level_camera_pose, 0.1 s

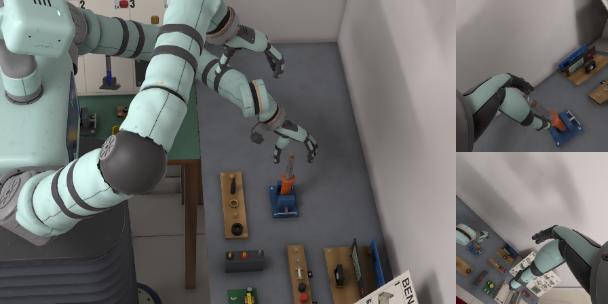R 76 922 880, 0 100 0, 100 0 8, 81, tips 13 -10 103, 18 89 104, 3 90 105. L 217 1367 1021, 5 98 -19, -100 4 -8, 66, tips 13 0 105, 18 -79 106, 4 -80 105. Base. Camera 1561, 4 80 60, 100 -4 0
R519730470500600500600500508081t500500500i500500500m500500500 L554842505505598481400504492066t500500500i500500500m500500500 B500500500

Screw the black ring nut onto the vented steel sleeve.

L552835504506598479401504491066t500498500i500502500m500502500
